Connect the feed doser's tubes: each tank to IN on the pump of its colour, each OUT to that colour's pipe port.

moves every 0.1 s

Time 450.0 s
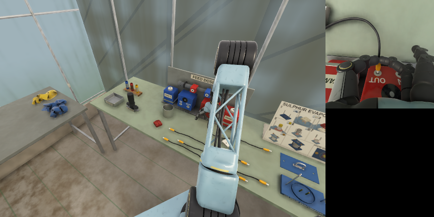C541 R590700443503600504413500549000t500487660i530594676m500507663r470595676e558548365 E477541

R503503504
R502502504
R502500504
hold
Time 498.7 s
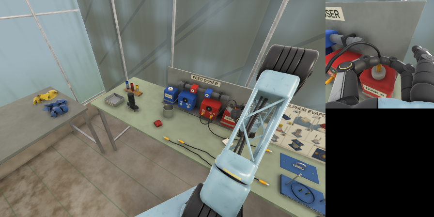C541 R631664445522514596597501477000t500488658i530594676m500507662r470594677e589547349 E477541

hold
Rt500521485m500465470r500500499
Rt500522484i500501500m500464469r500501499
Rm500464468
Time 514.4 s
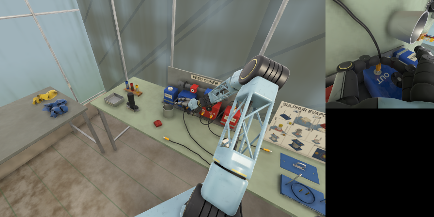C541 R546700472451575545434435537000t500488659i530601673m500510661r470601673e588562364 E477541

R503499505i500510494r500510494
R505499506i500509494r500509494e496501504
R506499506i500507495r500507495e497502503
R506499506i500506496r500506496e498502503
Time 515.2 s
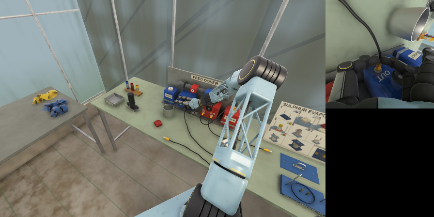C541 R548700474450575544434434536000t500487660i530616664m500510661r470616664e588563366 E477541

R511498510i500501499m500493496e499502502
R512497510t500506495e499502502
R510497509t500507495i500499500m500489494e499502502
R509498508t500508495i500499501m500487493r500499501e499503503
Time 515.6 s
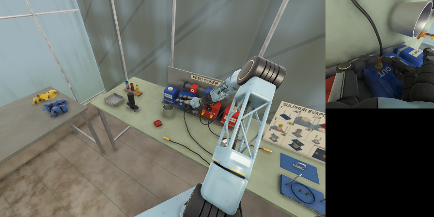C541 R550699476451575544433435536006t500485660i530617663m500514663r470617663e587564366 E477541

R510498508e499502502
R510498509t500510494i500499501m500485492r500498501e498502503
R511498509e498502503
R512498510t500511493i500498502m500484491r500497502e498502503
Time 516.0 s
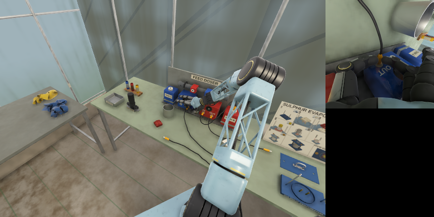C541 R552699477451575545431435532006t500484661i530615664m500514663r470616664e588564367 E477541

R513498511e497503504
R514497511t500512493i500498502m500482490e497503504
R500501500499500501500t500512492i500501499m500482489r500496503
Rt500513492i500503498m500481488
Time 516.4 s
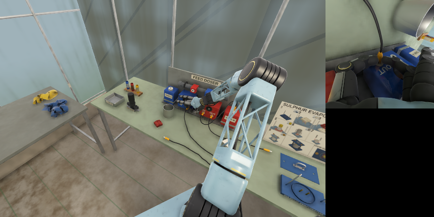C541 R552699478453575547428437529006t500485660i530615666m500514663r470616664e590564365 E477541

hold
Rt500513492m500479487r500497502
R500500501
Rt500514491i500501499m500478485r500496503
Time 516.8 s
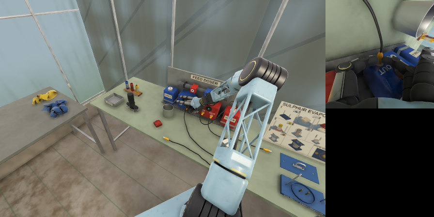C541 R551699477452575546429436529006t500485660i530616665m500514663r470614665e588564365 E477541

R499500500
R498500499t500515490m500476484r500495503
R497501498
Rt500516490i500502498m500475483r500495504
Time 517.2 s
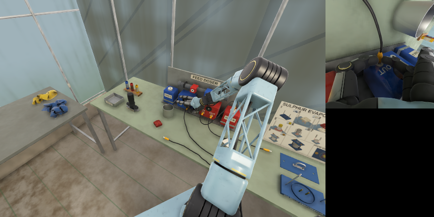C541 R551699477452575546429436530006t500485660i530613667m500514663r470613666e589564365 E477541

R498500499498500501500
R498500499t500517489i500502498m500474482r500494504
Rm500473481r500497502
hold
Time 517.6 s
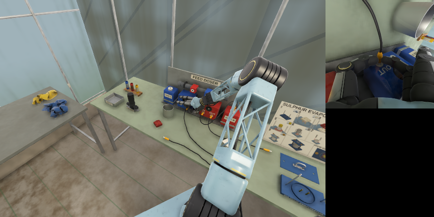C541 R551699477452575545429436530006t500485661i530609669m500514663r470611668e588564365 E477541

Rt500518487i500505497m500472480r500496502
R499501500
R501501502t500519487i500504497m500471479r500495503
R500500500500500500500m500470478r500494504
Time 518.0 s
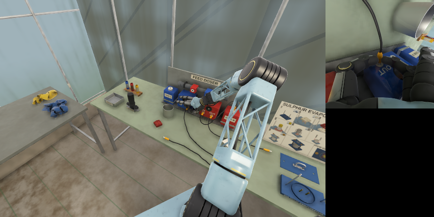C541 R551699477451575545429436530006t500485661i530613667m500514663r470610668e588564366 E477541

R499500500t500520486i500499501r500494504
R499500500499501501500i500497502m500469477r500494504
hold
Rt500521485i500499500m500468476
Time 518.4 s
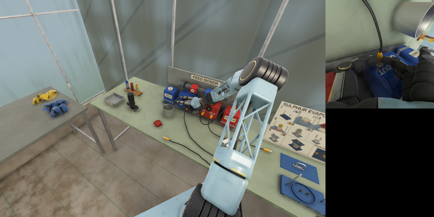C541 R551699477452575546429436530006t500485661i530611668m500514663r470608670e589564365 E477541

Rt500522484i500498501m500468475
Rt500521485i500497502m500468476
Rt500511493i500499501m500483490r500498501
R500501500498500501500t500499500i500501500m500499500r500499500
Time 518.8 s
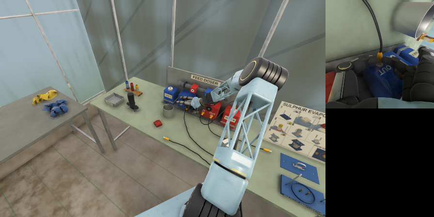C541 R551699477451575546429436530006t500485661i530608670m500514663r470608670e589564365 E477541

Rm500501500r500500501
Rt500499500r500500501
R498501498499502501500t500498500m500502500r500499501
R495503497498503500500t500497500i500501499m500502500r500499500
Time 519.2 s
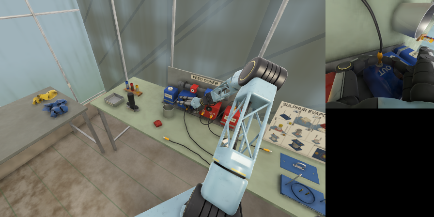C541 R551699477451575545430435530007t500484661i530610669m500515663r470610669e589564365 E477541

R492504496498503500500t500495499i500503498m500505499
R489504496498502501500t500494499i500505496m500507498r500509493
R490503495499503501500t500492498i500506495m500508497r500512491
R491503495499503500500t500495498i500512490m500505498r500513491
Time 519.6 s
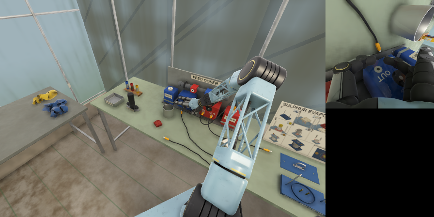C541 R547701475452575545432436535020t500478659i530611668m500521661r470614665e588564365 E477541

R493502496499502500500i500512490m500502499r500509493
Ri500512490r500505496
Rm500499500r500502498
R500500500i500506494
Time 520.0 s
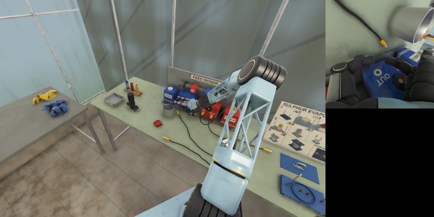C541 R546702474453576546432436536024t500475658i530619662m500523660r470623659e587564365 E477541

Ri500503497
Ri500503497r500503497
R500498498t500502500i500506495m500498500r500503497
R501492492t500502499i500506495m500497498r500502498
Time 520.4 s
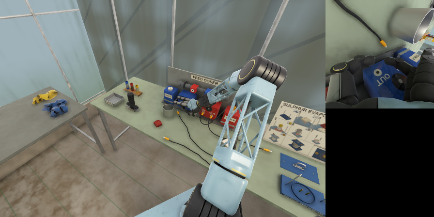C541 R545701473453576546432436536023t500476658i530620661m500521660r470622659e587563365 E477541

R502486486500499499500t500506498i500503497m500491496r500499501
R500483482498494497500t500501500i500503497m500499500r500503497
R496484481494488494500t500503499i500499500m500495499r500501499
R493486485492482490500t500499501i500503498m500504502r500504496e457480506
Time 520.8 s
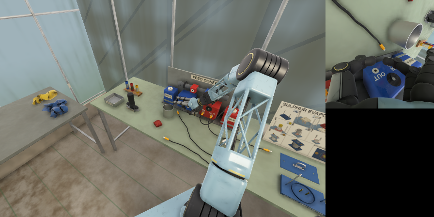C541 R545696467453579540427440533016t500478657i530623658m500517659r470621660e582556362 E477541

R492489488490479487500r500505496e454485510
R492492488490477484500
R490492489490475482500
R487494489491473480500r500501499
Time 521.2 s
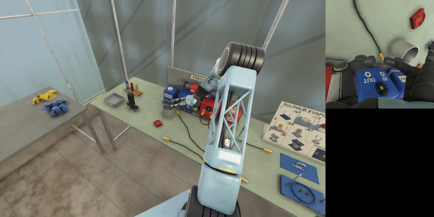C541 R542692461464592513408462509019t500478658i530625657m500520660r470625657e564551366 E477541

R486499490493471478500
R486506492495472478500
R487511494496475480500
R491515496498481484500
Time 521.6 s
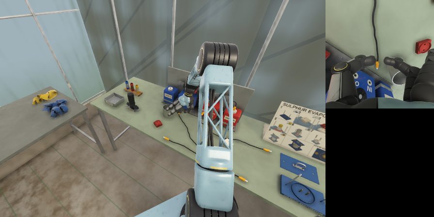C541 R538695457489599498404488475019t500478658i530625657m500520660r470625657e545551370 E477541

R495519498499487489500
R498517499500493494500
R499510500500497497500
hold
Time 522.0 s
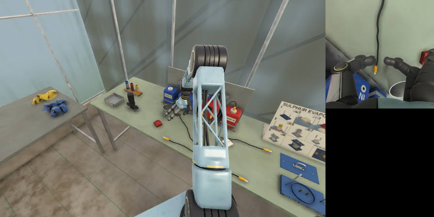C541 R537700457496600497406496466019t500478658i530625657m500520660r470625657e538554373 E477541

hold
hold
R502506499
R503513498501500500500
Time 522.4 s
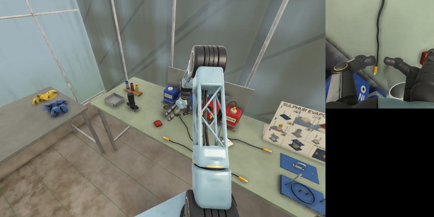C541 R537702457497600497406496466019t500478658i530625657m500520660r470625657e538554374 E477541

R504519497
R504521498501500499500
R503521498
R501520499
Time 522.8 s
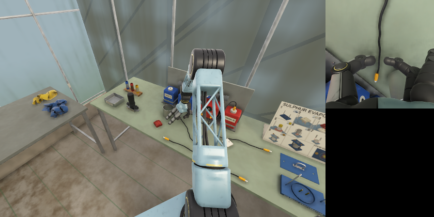C541 R538709456497600498406497466019t500478658i530625657m500520660r470625657e539558376 E477541

R501516499501500500500
R501513499
R500509499
R500506500
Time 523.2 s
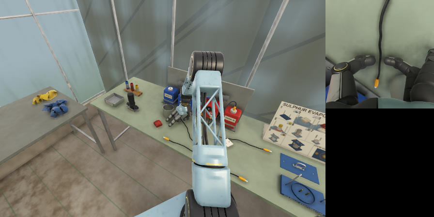C541 R539715456497600499406497466019t500478658i530625657m500520660r470625657e539561378 E477541

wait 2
Rt500501501m500499501
Rt500504501m500495501
Rm500495500
R499501500t500504501m500495500
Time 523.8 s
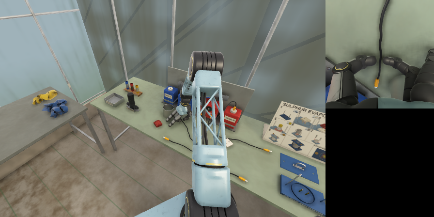C541 R539715456498600499406498466015t500480658i530625657m500518660r470625657e539561379 E477541

Rt500503501m500495500
Rt500503500m500495500
Rt500503500m500495500
Rt500504500m500495500
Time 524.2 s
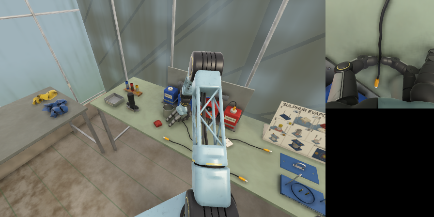C541 R539715456498600499406498466005t500484658i530625657m500512660r470625657e539561379 E477541

Rt500504500m500495500
Rt500504500m500495500
Rt500504500m500495500
Rt500499500m500499499
Rt500508495i500497503m500485491r500497503
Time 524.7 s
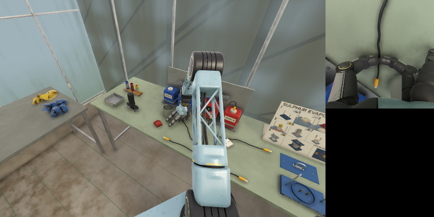C541 R539715456497600499406497466000t500486658i530625657m500509661r470625657e539561379 E477541

Rt500517489i500493506m500473480r500493506
R500501499t500523484i500493506m500465470r500493506
R501498498i500492506r500492506
R501495495i500492506r500492506e496495496
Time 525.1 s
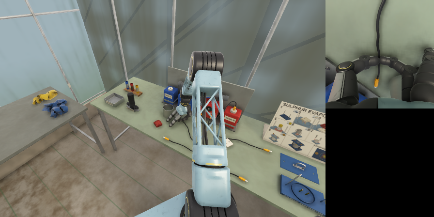C541 R539715456497600499406497466000t500487658i530618663m500508661r470618663e539561378 E477541

R501492489i500492506r500492506
R502491483t500522484i500492505m500465470r500492505
R504493474i500492505r500492505
R505495467i500492505r500492505
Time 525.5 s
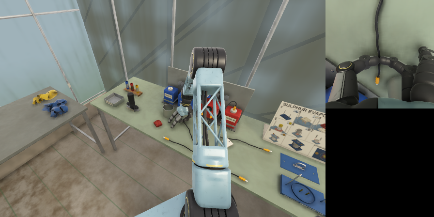C541 R540712449497600499406497466000t500488658i530607670m500508661r470608670e539555374 E477541

R504498463i500492505m500464469r500492505
R505499464r500493504
R505502468r500496502
R504505472t500523483i500499500
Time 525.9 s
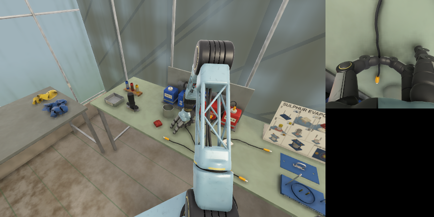C541 R542712435497600500406497466000t500488658i530600675m500508661r470600675e541548368 E477541

R503506479r500498501
R502507486i500499500
R501506492i500496502
hold
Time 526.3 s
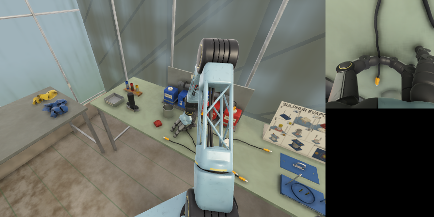C541 R542713429496600499406496467000t500488658i530601673m500508661r470601674e543547367 E477541

Ri500495502
hold
R500500500500500500500i500495502
Ri500494503
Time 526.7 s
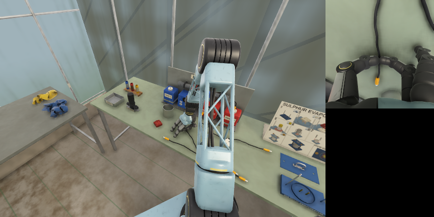C541 R542713428494600499406494467000t500488658i530599674m500508661r470600675e545547367 E477541

hold
hold
hold
Rr500499500
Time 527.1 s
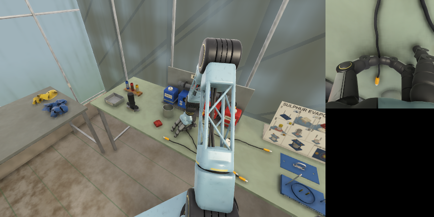C541 R542713428494600499406494467000t500488658i530597675m500508661r470598675e545547367 E477541

hold
R500500500500500500500r500498500
Rr500497501
Rr500497501
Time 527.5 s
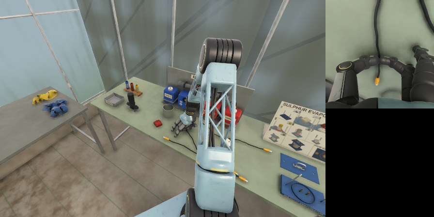C541 R542713428494600498406494467000t500488658i530596676m500508661r470596675e545547366 E477541

hold
hold
Rt500519486i500502499m500468474r500503499
Rt500507493i500513493m500485487r500510495
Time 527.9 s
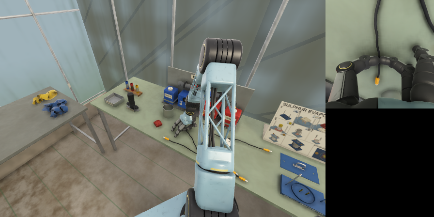C541 R542713428494600498406494467000t500488658i530596676m500508661r470596675e545547366 E477541

Rt500494499i500525484m500505497r500519490
Rt500490500i500523485m500512499r500521486
Rt500490501i500517488m500514500r500519486
Ri500508493m500510501
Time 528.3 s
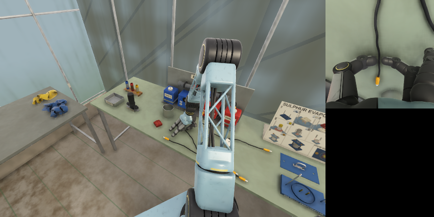C541 R542713428494600499406494467013t500480658i530621660m500517660r470616664e545547367 E477541

Rt500497500m500504500r500510491
Ri500502498r500505496
R498496500500499498500i500505496m500499500r500505496
R496490501500499497500i500505496
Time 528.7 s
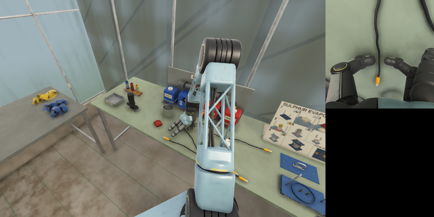C541 R542713428495600499406494467020t500477657i530621660m500521660r470623659e544546366 E477541

R490485509500500497500r500501499
R482484519500503499500r500501499
R482482529500506500500r500502498
R490479534500508500500
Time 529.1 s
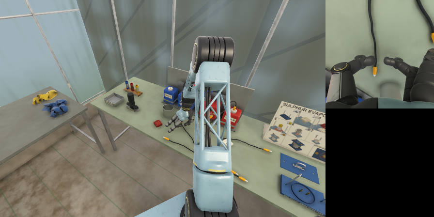C541 R536706435497600499405497470020t500477658i530624658m500520660r470623659e538545366 E477541

R498480534500507500500
R500487529
R499494520501501500500
R499498509
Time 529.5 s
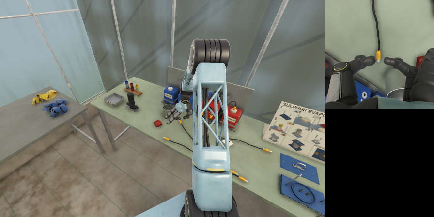C541 R536700447497600499403497476020t500477658i530624658m500520660r470623659e536547368 E477541

hold
hold
R501506498
R502513495500499500500
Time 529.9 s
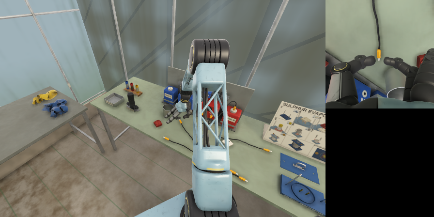C541 R536701447497600499403497476020t500477658i530624658m500520660r470623659e536548368 E477541

R503519494500498500500
R503521494500497500500
R502521495
R502520497
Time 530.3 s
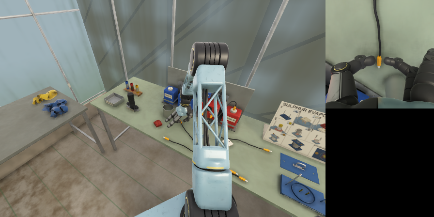C541 R537708445497600499404497473020t500477658i530624658m500520660r470623659e538551371 E477541

R501516499
R501512500
R500508499500499500500e497505504
R500505500
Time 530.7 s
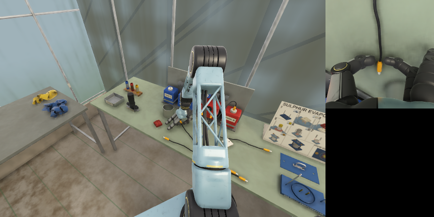C541 R537714444497600499404497473020t500477658i530624658m500520660r470623659e538554374 E477541

R500502500
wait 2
Rt500503500i500501499m500497500r500502498
Rt500505500m500495500
hold
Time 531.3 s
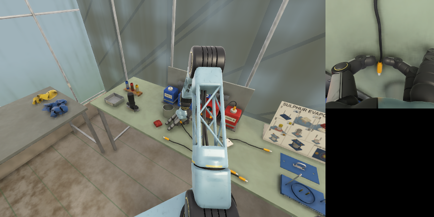C541 R537715444498600499404497472015t500479657i530623659m500518660r470623659e537555374 E477541

Rm500495500r500502498
Rt500503500m500495500
hold
Rt500503500m500495500
